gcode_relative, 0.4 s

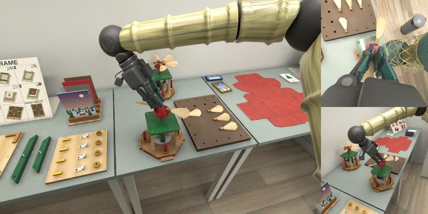R 558 104 224, -7 -53 -84, -99 13 0, 11. Camera 133 14 574, 74 13 -66, 17 -99 0

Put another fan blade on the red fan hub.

G91 G1 X-0.2 Y-0.5 Z-2.7 A1.0 B-0.3 C-0.5 S8.5
